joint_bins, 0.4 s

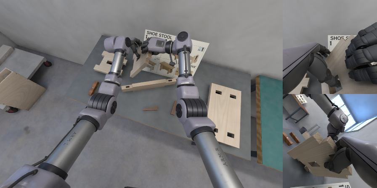R joints 55 -9 47 61 -76 -89, 699 35 275, 32 51 -80, -6 85 52, 18, tips 16 28 124, 22 61 126, 5 61 125, -12 61 122, -31 60 110. L joints 51 -8 49 21 -57 16, 753 78 223, 3 -59 -81, -100 -6 1, 91, tips 15 6 124, 25 -101 125, 5 -101 125, -15 -99 122, -38 -93 107. Torso joints 524. Base. Camera 215 6 831, 36 4 -93, 11 -99 0

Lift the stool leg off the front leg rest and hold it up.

126 128 133 125 126 131 9 128 128 128 128 128 128 128 128 128 128 128 128 127 128 128 123 136 148 132 112 129 254 128 130 128 128 126 128 128 127 128 128 125 128 127 125 127 128 128 128 128
